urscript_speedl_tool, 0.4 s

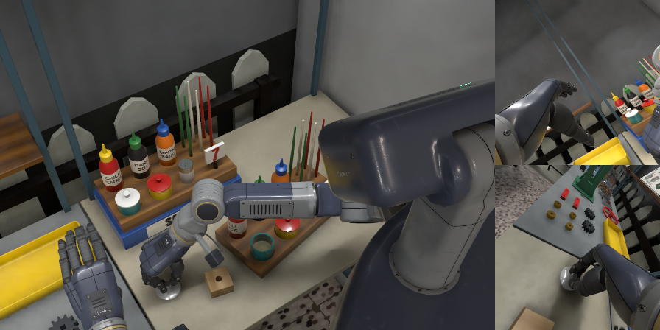R -172 1040 588, 0 100 0, -92 0 -40, 8, tips 15 30 125, 24 54 127, 6 53 126, -10 40 66, -21 39 59. L -256 816 505, -35 50 80, 20 87 -46, 96, tips 15 12 123, 21 -106 124, 4 -106 125, -13 -107 122, -28 -104 102. Base. Camera 1070, 0 75 66, 100 0 0

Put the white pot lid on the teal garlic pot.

speedl(in_tool([-0.001, -0.001, -0.012, 0.00, 0.00, 0.00]), a=5) # right
rq_move(255) # right
set_thumb([0.001, 0.016, -0.005]) # right
set_index([-0.001, -0.005, -0.002]) # right
set_middle([-0.001, -0.006, -0.005]) # right
set_ring([0.000, 0.001, -0.011]) # right
set_little([0.002, 0.000, -0.007]) # right
speedl(in_tool([0.000, 0.000, 0.000, 0.00, 0.00, 0.00]), a=5) # left
rq_move(0) # left
set_thumb([0.000, 0.000, 0.000]) # left
set_index([0.000, 0.000, 0.000]) # left
set_middle([0.000, 0.000, 0.000]) # left
set_ring([0.000, 0.000, 0.000]) # left
set_little([0.000, 0.000, 0.000]) # left
set_base([0.000, 0.000, 0.000])
